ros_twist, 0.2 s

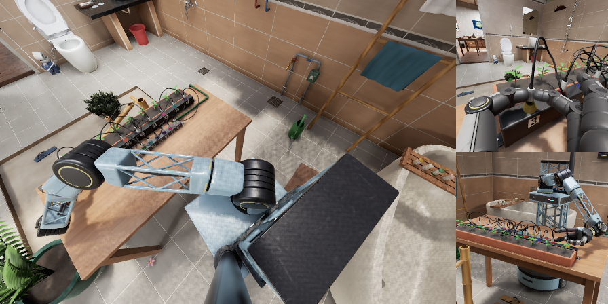R 734 619 96, 94 -33 -10, -33 -94 2, 5, tips 0 -17 159, 30 95 177, 0 12 161, -30 94 176. Base. Camera -8 163 832, 39 -30 -87, -61 -79 0

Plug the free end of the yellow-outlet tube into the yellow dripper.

twist: {linear: {x: 0.002, y: 0.003, z: 0.018}, angular: {x: 0.00, y: 0.00, z: 0.00}}
gripper: {position: 0.006}
thumb: {thumb_x: 0.000, thumb_y: -0.005, thumb_z: 0.000}
index: {index_x: 0.000, index_y: 0.000, index_z: 0.000}
middle: {middle_x: 0.000, middle_y: 0.005, middle_z: 0.000}
ring: {ring_x: 0.000, ring_y: 0.000, ring_z: 0.000}
cmd_vel: {linear: {x: 0.000, y: 0.000}, angular: {z: 0.00}}
